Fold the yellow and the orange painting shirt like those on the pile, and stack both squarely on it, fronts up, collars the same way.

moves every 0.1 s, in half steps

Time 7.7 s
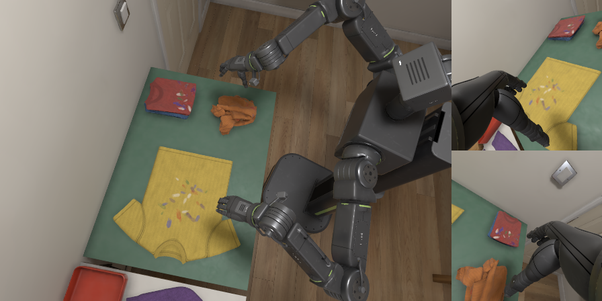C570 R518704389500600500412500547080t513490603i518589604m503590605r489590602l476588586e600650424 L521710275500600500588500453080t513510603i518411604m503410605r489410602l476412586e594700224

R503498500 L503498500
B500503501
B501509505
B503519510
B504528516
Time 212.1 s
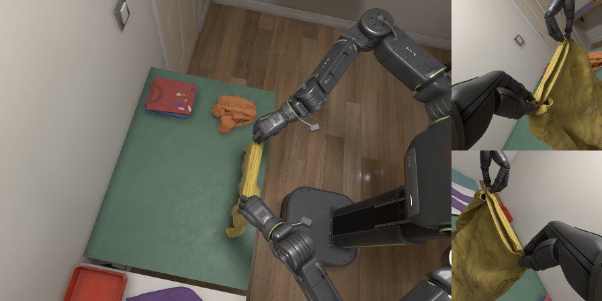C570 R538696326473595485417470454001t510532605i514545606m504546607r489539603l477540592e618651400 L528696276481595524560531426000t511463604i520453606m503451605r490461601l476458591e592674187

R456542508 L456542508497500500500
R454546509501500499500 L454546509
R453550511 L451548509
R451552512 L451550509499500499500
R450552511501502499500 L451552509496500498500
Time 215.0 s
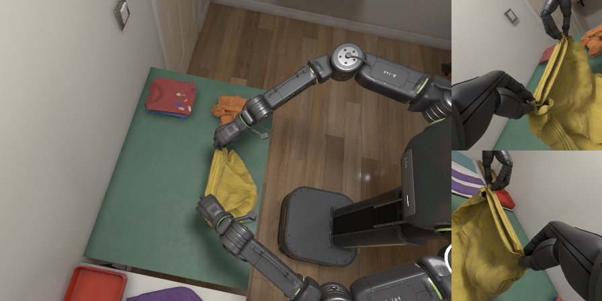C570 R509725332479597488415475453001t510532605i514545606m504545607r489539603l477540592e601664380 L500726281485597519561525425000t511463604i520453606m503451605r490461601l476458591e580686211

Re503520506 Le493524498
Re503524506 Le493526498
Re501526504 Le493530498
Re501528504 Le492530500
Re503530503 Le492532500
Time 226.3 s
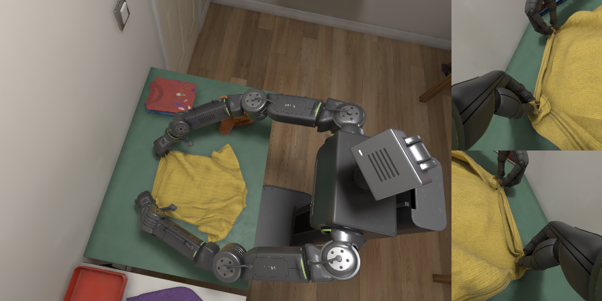C570 R451780343496600497417495444001t510531605i514545606m504545607r489539603l477540592e540711368 L441780292497600504556505417000t511463604i520453606m503451605r490461601l476458591e518719237

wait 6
Rt504519493i503489496m500494497r500503500l499503501 Lt503488494i497510496m500503498r500497501l500497501
R503498500t503504498i503500500m499505499r499511501l498511502 L503498497t502502499i498498499m500495500r500492501l499489502
R501500501500500503500t502488499i502514500m499513499r500519500l498521501 L500500497501500501500t502517501i499487500m500488500r499477502l499482501
R501500504t501483499i500517500m499517499r500520500l501522499 L499500496t502522501i499488499m500487500r500482501l500484500
R501500504497500503500t500482499i500518499m500513499r501513499 L497500497504500502500t501521501i499485498m500490500l501490499
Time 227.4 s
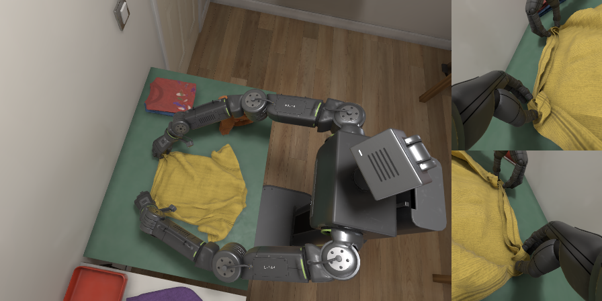C570 R450780343495600497417494444025t513520605i517558606m503560606r489558603l475561593e540712367 L440780292497600505556506417025t513479605i518442606m503439605r489442603l476441593e518720237

R500500506497500503500t500491500i501510499r501508499 L497500497t500511500i499492499r501493499l501493499
R498500504i501503499r501504499 L497500497503500503500t500504500i500496500l501495499
R497500506498500504500 L496500496503500503500
R497498506498500504500 L495498494504498504500l500498500
R497498508497502506500 L493498495506498503500
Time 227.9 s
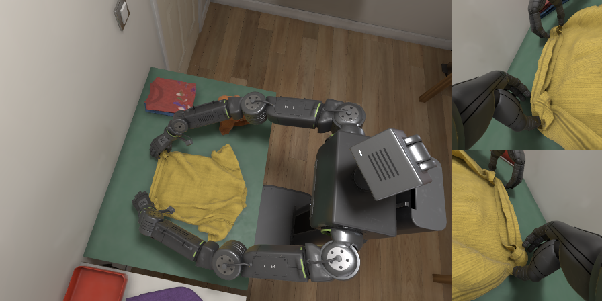C570 R449780344493600495417491444036t512515605i518564605m503564605r490564602l477565592e540713365 L438780291495600508556509418036t513486604i518436605m503436605r490436602l477434592e518720239

R495496510497502506500 L492496494506498503500
R494496511497504506500 L489496494506496503500
R491496511495504507500 L486496494505496506500t500499500
R491496514495506507500 L488496492505494506500
R492496512495506507500 L489494491505494506500
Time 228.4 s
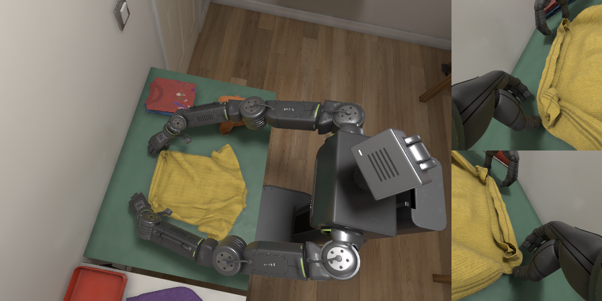C570 R446780347488599492416486447036t513515605i518564605m503564605r490564602l477565592e539715361 L435780290492599512558514420036t513485604i518436605m503436605r490436602l477434592e518719242

R497494514 L491494490
R501494513498504504500 L493494490504496504500
R502492514498502504500 L496492490
R504484513e505496520 L502486487
R511474512e512490560 L506476486500500500500
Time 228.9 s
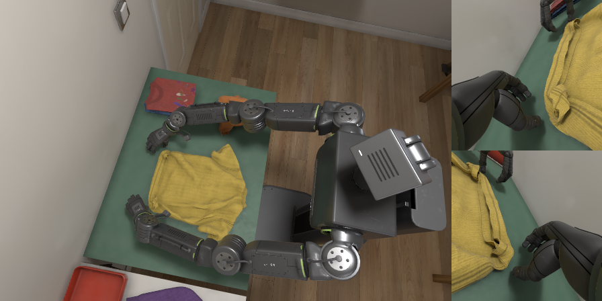C570 R444779350485598491416482449036t513515605i518564605m503564605r490564602l477565592e538715358 L432779288489599513559517421036t513485605i518436605m503436605r490436602l477434592e517719242

R518460511501498499500 L512462484499502499500
R525450510 L516448482499504499500
R529440508503496497500 L521438481499504499500
R531436510502494496500 L523436481499506499500e497480438
R532442508502494496500 L525442480497506497500
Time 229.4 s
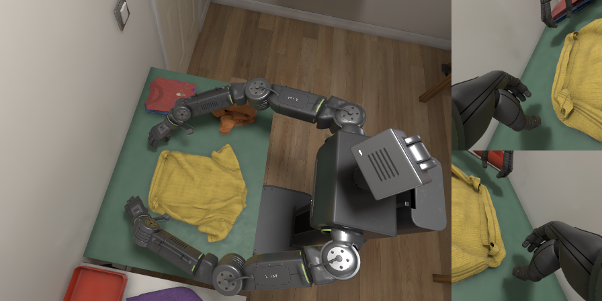C570 R448768352487599492417485447036t513515605i518564605m503564605r490564602l477565592e543707376 L435768284491599512557516419036t513485605i518436605m503436605r490436602l477434592e517718229

R534452510500494497500 L528452480497506497500
R536464510500492497500 L531464477497508497500
R542470510500490497500 L535472476497510497500
R549476509502488496500 L541478473497512497500
R556480508503486497500 L547480471497512497500
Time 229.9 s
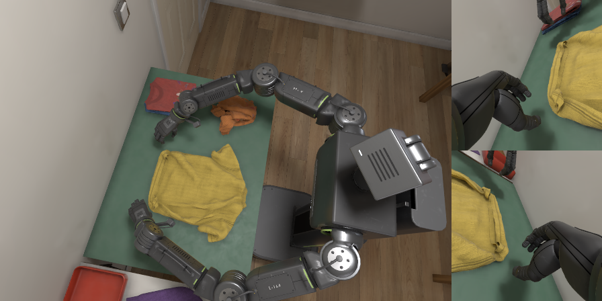C570 R457761354489599493420487441036t513515605i518564605m503564605r490564602l477565592e548701387 L442761279493599511552513416036t513485604i518436605m503436605r490436602l477434592e519715217

R565482508503486497500 L554482470497514497500
R570482509503484497500 L559482467497516497500
R575482507502482496500e539482546 L564484466497520497500
R578484508502480496500e542484543 L568484465496520498500
R582486506502478496500e543486542 L571486465496522498500
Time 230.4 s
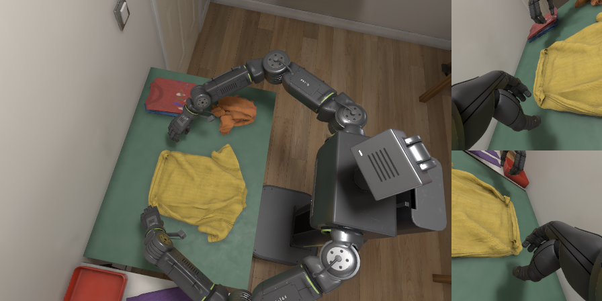C570 R471758356492599494428490431036t513515605i518564605m503564605r490564602l477565592e557697398 L455758272495600509541510409036t513485604i518436605m503436605r490436602l477434592e524714204

R583488505502478496500e548488540 L574488465497522497500
R585490504502478496500 L575490466497522497500
R582490504503476497500 L575490466497522497500
R579490503503476497500 L575492469497522497500
R575492502503478497500 L573492471496522498500
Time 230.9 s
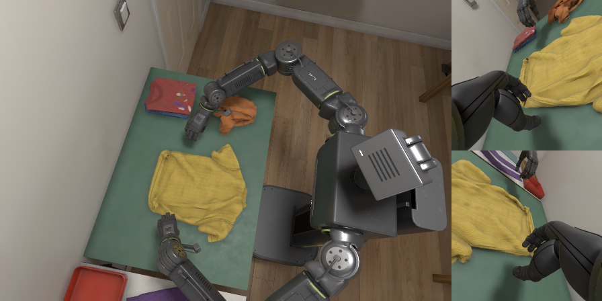C570 R489756357495600495440493420036t513515605i518564605m503564605r490564602l477565592e568694407 L470756265498600507526507404036t513485604i518436605m503436605r490436602l477434592e531713193

R571494500502480496500 L571496473496522498500
R567496499502480496500 L565496476496522498500
R562500497503478497500 L563500477497522497500
R560504497503478497500e525494512 L563502480497520497500e522484471
R560508497503478497500 L566508480496522498500e525486471
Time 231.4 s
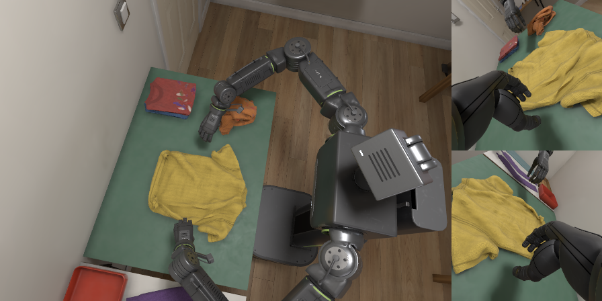C570 R502756357497600496453495412036t513515605i518564605m503564605r490564602l477565592e576694411 L484756260499600504511504401036t513485604i518436605m503436605r490436602l477434592e537711185

R560512497503478497500 L569512480496522498500
R560516494503478497500 L569516480497524500500
R558518495503478497500 L570518482497524500500
R554520494504478499500 L566520483497522500500
R551520494504478499500 L562520484496520498500
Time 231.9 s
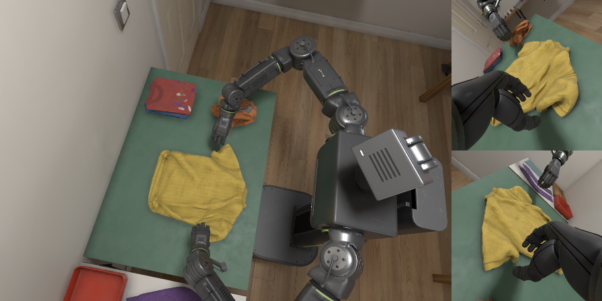C570 R514760356499600498467498405036t513515605i518564605m503564605r490564602l477565592e581694413 L498760256499600502495502400036t513485604i518436605m503436605r490436602l477434592e544708179

R544518495504480499500 L554520485496518498500
R540516496501484499500 L546516488497516500500
R530514497501488499500 L534512490499512499500
R521510500 L526508493499508499500
R513504499500496500500 L516504496
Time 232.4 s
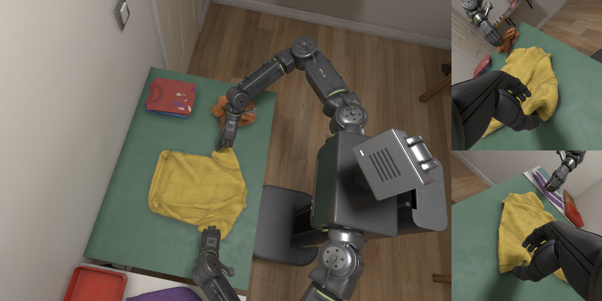C570 R521763355500600500477500403036t513515605i518564605m503564605r490564602l477565592e584695414 L506763254500600500485500401036t513485604i518436605m503436605r490436602l477434592e547708176

R506500500500498500500 L509502498500502500500
L503500500
R501498499
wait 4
R500500500
R499500499
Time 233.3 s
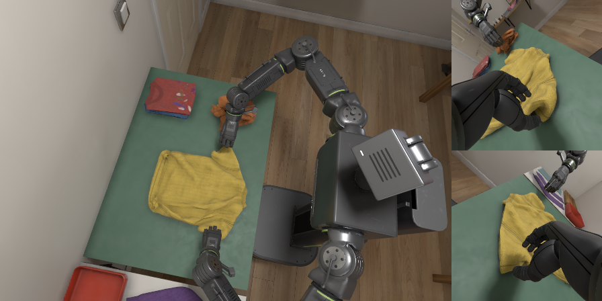C570 R521763355500600500478500403036t513515605i518564605m503564605r490564602l477565592e584695414 L506763254500600500485500401036t513485604i518436605m503436605r490436602l477434592e548708176

hold
hold
hold
R501506499 L504504502500502500500
R502514496500498500500 L507510505
R503524492 L509520510
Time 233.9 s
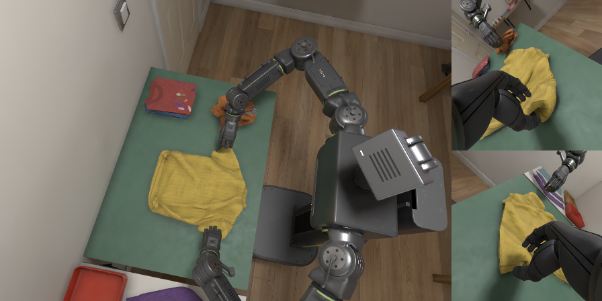C570 R521764355500600500478500402036t513515605i518564605m503564605r490564602l477565592e583696414 L507764254500600500484500401036t513485604i518436605m503436605r490436602l477434592e547708176

R503534489500496500500 L511528515500504500500
R503540486500496500500 L511536517
R504544483500496500500 L512540516500504500500
R503542486e479514489 L511540515
R503538489500498500500 L509536510500502500500
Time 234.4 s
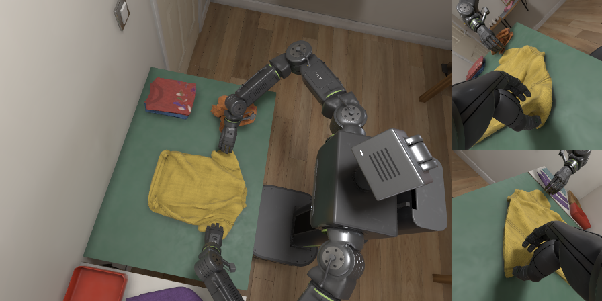C570 R521773352500600500480500402036t513515605i518564605m503564605r490564602l477565592e580700412 L509772257501600500482500402036t513485605i518436605m503436605r490436602l477434592e546712178

R503534494 L505532506
R503530497 L504530504
R501526499 L503528500
R501524499 L503526500
R501522499 L503526500
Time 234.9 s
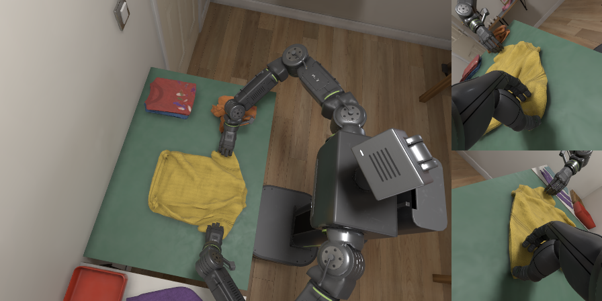C570 R521779351500600500481500402036t513515605i518564605m503564605r490564602l477565592e578702411 L509778258501600500481500402036t513485604i518436605m503436605r490436602l477434592e546715180

R501520499 L501524501
R501518499 L501522501
R501516499 L501518501
R501512499 L501514499
L501508499
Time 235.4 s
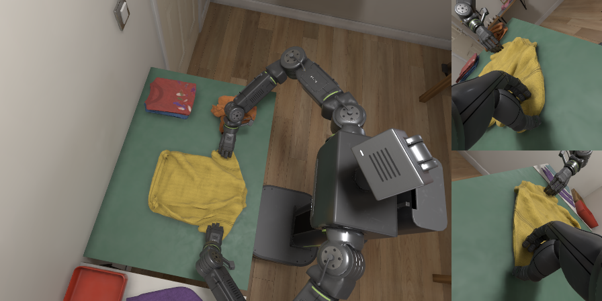C570 R521783351500600500481500402035t513515605i518563605m503563605r490564602l477565592e577704410 L509783258501600500481500402036t513485604i518436605m503436605r490436602l477434592e546717181

R503504500 L501504499
hold
Ri499501501m500501501
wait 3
Rt500505500i500495500m500496501r500496500l500495500 Lt500495500i500505500m500504500r500504500l500504500
Rt500506500i500494500m500495500r500495500
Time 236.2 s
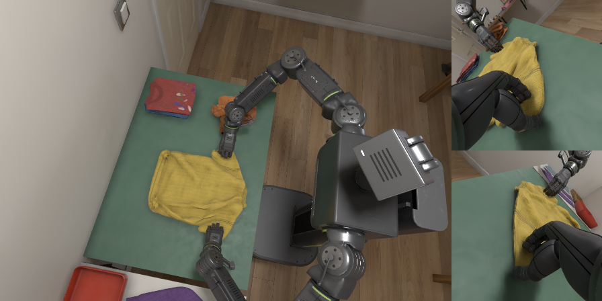C570 R521783351500600499481499402034t513516605i517562606m503563605r490563602l476564592e577704410 L509783258500600501481501402034t513484605i518437605m503437605r490437602l477435592e546717181

Ri500494500m500495500l500495500 Lt500495500i500505500m500504500r500505500l500505500
Rt500505500i500493500m500495500r500495500l500495500 Lt500496500i500505500m500504500r500505500l500505500
Rt500505500i500493500m500495500r500495500l500495500 Lt500496500i500505500m500504500r500505500l500505500
Rt500505500i500493500m500495500r500495500l501495500 Lt500496500i500506500m500504501r500505500l500505500
Rt500505500i500492499m500495500r500495500l501495500 Lt500496500i500506500m500504501r500505500l500505500
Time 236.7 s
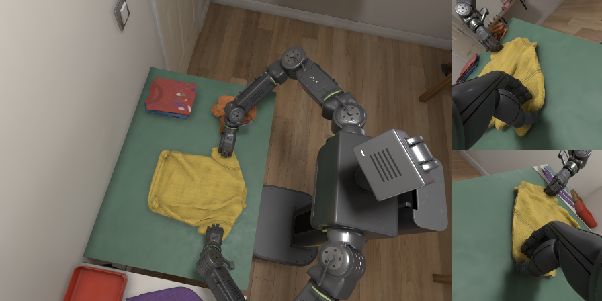C570 R521783351500600499481499402018t513524605i517555606m503555605r490555602l477556592e577704410 L509783258501600501481501402021t513477605i518443606m503443605r490445602l477443592e546717181

Rt500505500i500492499m500495500r500495500l500495500 Lt500496500i500506500m500505500r500505500l500506500
Rt500505500i500493499m500495500r500495500l500495500 Lt500495500i500506500m500505500r500505500l500506500
Rt500505500i500494500m500495500r500495500l500495500 Lt500495500i500506500m500505500r500505500l500506500
Rt500506500i500495500m500496500r500495500l500495500 Lt500495500i500507500m500505500r500505500l500506500
Rt500506500i500494500m500495501r500495500l500495500 Lt500495500i500507500m500505500r500505500l500506500
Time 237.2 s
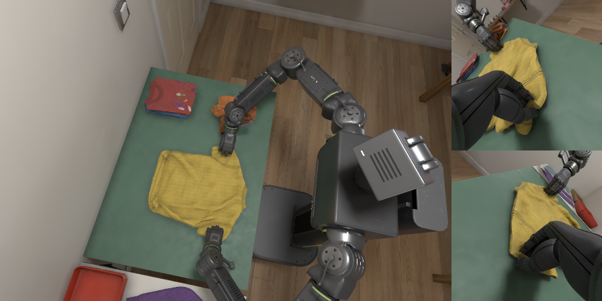C570 R521783351500600499481499402004t513530605i517546606m503547605r490547602l477548592e577704410 L509783258500600501481501402008t513471605i518451606m503450605r490452602l476452592e546717181

Rt500507499i500493499m500495500r500495500l500495500 Lt500495500i500508499m500505500r500505500l500506500
Rt500508499i500498499m500495500r500495500l500495500 Lt499494500i500508499m500505500r500505500l501506500
Rt500507498i500497499m500499499r500494500l500495500 Lt499493500i500508498m500506500r500505500l501505500
Rt501515496i499493498m500497499r500495500 Lt500492499i500503499m500506500r500506500
Rt502522492i499489496m500494498 Lt500494498i499503499m500502499
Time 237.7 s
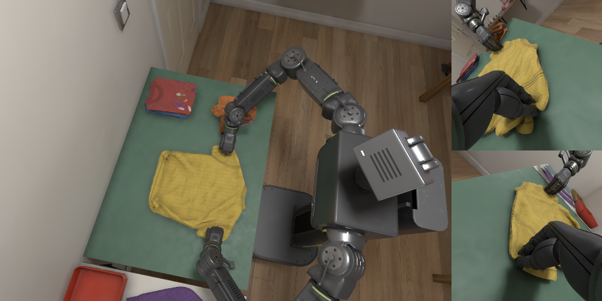C570 R521783351500600500481500402001t512531606i518544606m503545605r489540603l476541592e577704410 L509783258500600500481501402001t512470607i519457606m503456606r490459603l477460592e546717181

Rt502525490i499487494m501493497 Lt501486496i499508497m500503498
Lt502478493i498511496m501504498
Ri498487495 Lt503473490i498514494m501506497r500501499
hold
hold
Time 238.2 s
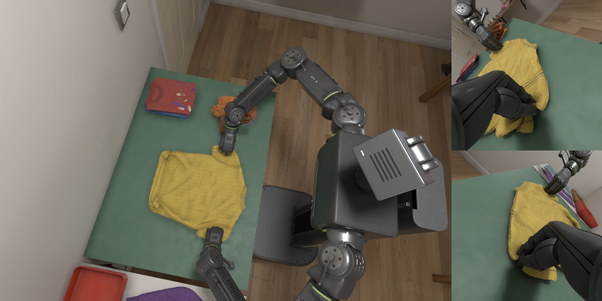C570 R521783351500600500481500402000t512532606i520541605m504544605r490538602l476540592e577704410 L509783258500600500481500402000t513469606i519457606m504456606r490461602l477460592e546717181

Li497514494
hold
hold
hold
R501502501 L501500499
R504496502 L503496497
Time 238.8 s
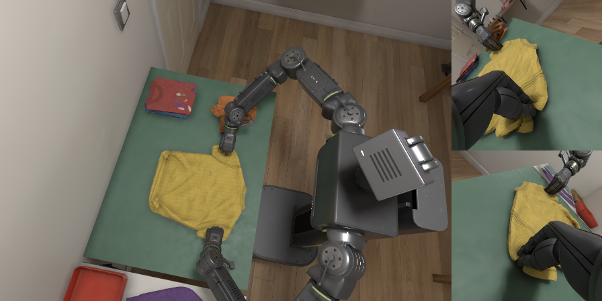C570 R521783351500600500481500402000t511532606i520541605m504544605r490538602l476540592e577704410 L509783258500600500481500402000t510468606i514456606m504456606r490461602l477460592e546717181

R506488503 L503488494
R507480505 L505480493
R508474503 L506474492
R511472503 L509472492
R511476503 L509476492
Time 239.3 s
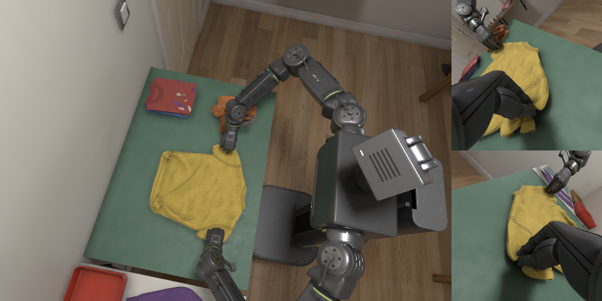C570 R522779352500600500481500402000t511532606i520541605m504545606r490538602l476540592e579702411 L510779257500600500481500402000t510468606i514456606m504456606r489461602l477460592e547715179

R511482503 L509482492
R511490503 L510490493
R513496502 L510496493
R515502502 L513502493
R518504499 L517504492
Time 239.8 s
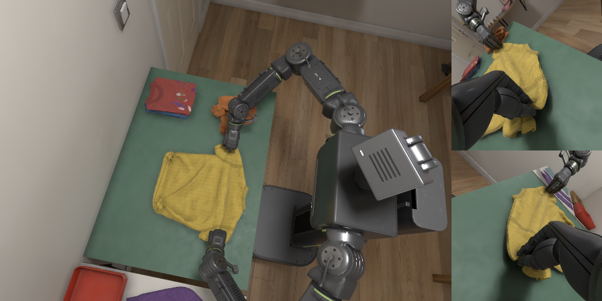C570 R525777352500600500481500402000t511532606i520541605m504545606r490538602l476540592e581701412 L512777255500600500481500402000t510468606i514456606m504456606r490461602l477460592e549713177

R520504501 L520504492
R521504500 L522506494
R521506500 L522506494
R521506500 L519506494
R520506501 L517504495
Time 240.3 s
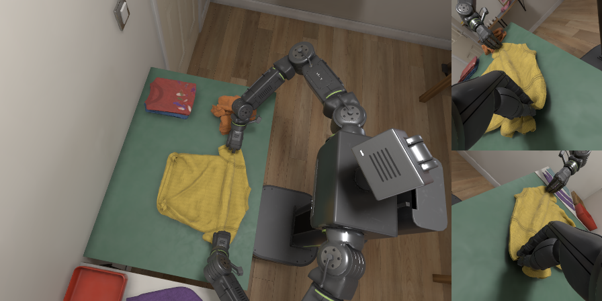C570 R529779352500600500481500402000t511532606i520541605m504545606r490538602l476540592e584701413 L516778254500600500481500402000t510468606i514456606m504456606r490461602l477460592e551712176

R518504499e506494503 L514504495
R516504499 L513504496
L510504496
hold
R503500500 L504500499
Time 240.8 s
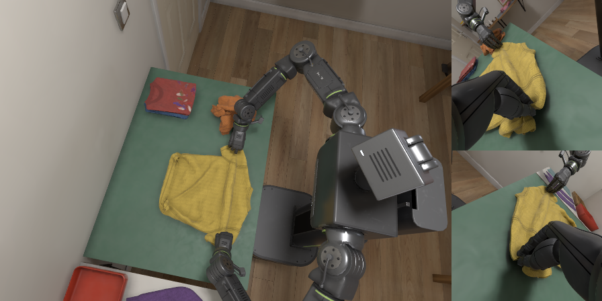C570 R531779352500600500481500402000t511532606i520541605m504545606r490538602l476540592e585701414 L518779253501600500481500402000t510468606i514456606m504456606r490461602l477460592e552712175

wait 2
R501494499
R502488496501500501500
R500480494503500500500 L501500501
R499472490504500499500 L500502503
R498466489504500499500 L500502503
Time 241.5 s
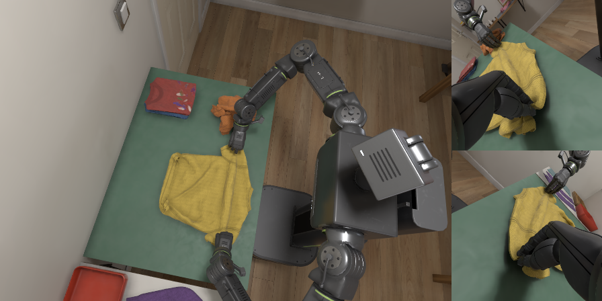C570 R531777351500600501481501402000t511532606i520541605m504545606r490538602l476540592e585699414 L518779254501600500481500402000t510468606i514456606m504456606r490461602l477460592e552712175

R498460486506500500500 L500502503
R496458484506500500500 L500502503
R498460483506500500500 Le493496501
R495462480506500497500 L501500501
R495462477506500497500
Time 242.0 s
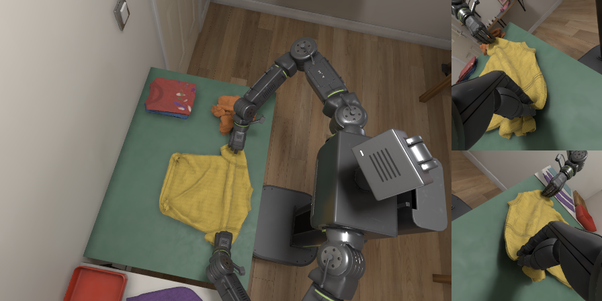C570 R530769348501600505481505402000t511532606i520541605m504545606r490538602l476540592e583697414 L517780254501600500481500402000t510468606i514456606m504456606r490462602l477460592e551712175

R494462470507500499500
R494462467507500499500e469480490
R495464462507500499500e464480487
R493466460507500499500e461482484
R492470459507500499500e458488481
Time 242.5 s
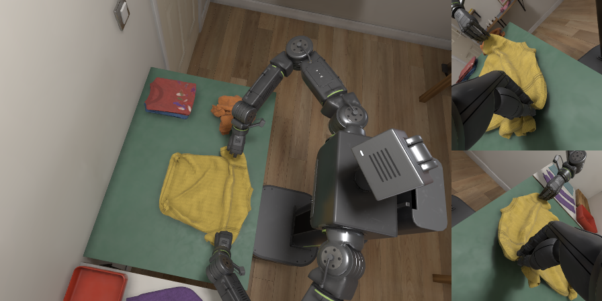C570 R528761341502599510481511402000t511532606i520541605m504545606r490538602l476540592e577693412 L517780254500600500481500402000t510468606i514456606m504456606r490462602l477460592e551711175

R492474459507500499500e457486480
R492480459507500499500
R493484457
R493486457506500500500
R493486457506500500500
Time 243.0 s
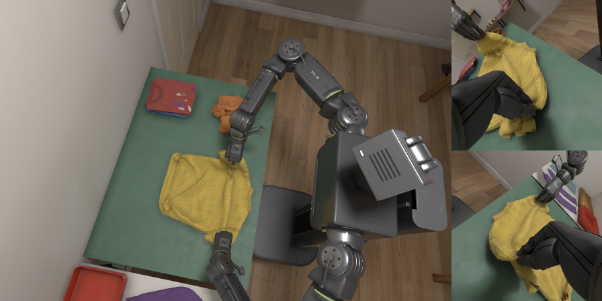C570 R526757333503599515481515403000t511532606i520541605m504545606r490538602l476540592e568691407 L517780254501600500481500402000t510468606i514456606m504456606r490462602l477460592e551711175

R492488456506500500500
R492490456504500499500
R492492456504500499500
R492496456504500499500
R492500453507500499500
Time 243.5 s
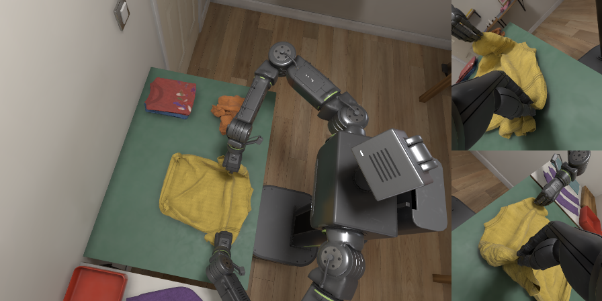C570 R524755323504598519481520404000t511532606i520541605m504545606r490538602l476540592e559690401 L517780254501600500481500402000t510468606i514456606m504456606r490462602l477460592e551711175

R491506449507500499500e450492454
R490514447507500499500e447496445
R488520446507500499500e451506447
R490526444506500500500e454516444
R492532447506500500500e456518440
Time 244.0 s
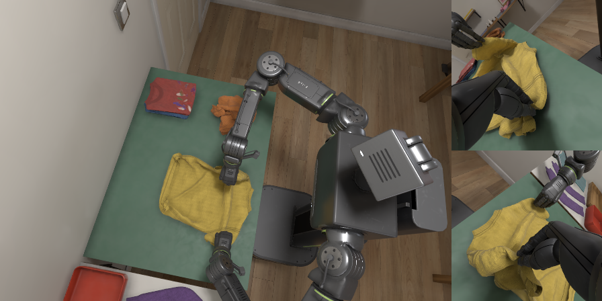C570 R521758312505597525482525405000t511532606i520540605m504545606r490538602l476540592e549690390 L517780254501600500481500402000t510468606i514456606m504456606r490462602l477460592e551711175

R492534450506500500500
R493534457507500499500
R495536462506498500500
R496540466506500500500
R496544466506500500500
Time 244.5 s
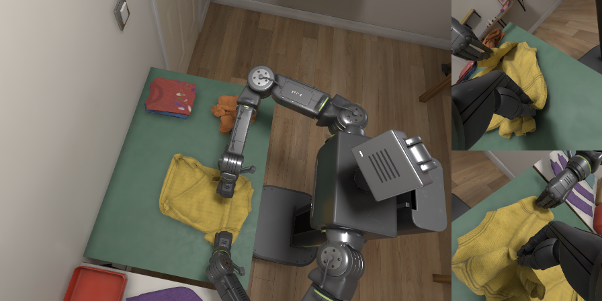C570 R519766303506595529482530406000t511532606i520540605m504545606r490538602l476540592e541694379 L517780254501600500481500402000t510468606i514456606m504456606r490462602l477460592e551711175

R496548469506500500500
R498548472
R498546477503500500500
R499536482503500500500
R499526487
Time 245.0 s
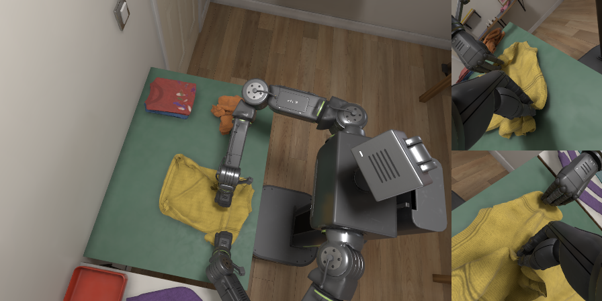C570 R518776297507594533482533407000t511532606i520540605m504545606r490538602l476540592e538700371 L517780254501600500481500402000t510468606i514456606m504456606r490462602l477460592e551711175

R502514493
R501506499
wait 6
R503500503
hold
hold
